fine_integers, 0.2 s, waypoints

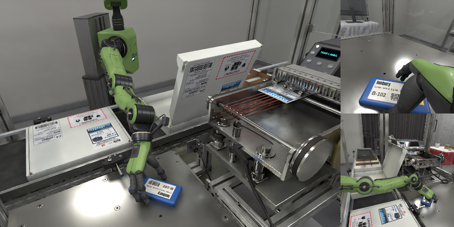R 523 -789 18, 46 -12 -88, -26 -97 0, 86, tips 15 -4 125, 24 98 126, 7 97 126, -10 41 63. Camera 713 -1231 547, -25 83 -50, 96 28 -3
52321,-78933,1772,29594,-3841,7509,8636,1462,-391,12480,2363,9759,12567,671,9730,12561,-1016,4114,6347

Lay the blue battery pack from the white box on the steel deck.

52281,-79047,3237,29633,-3716,7517,9600,1477,-1184,12272,2358,10497,12462,670,10619,12555,-1018,4070,6582
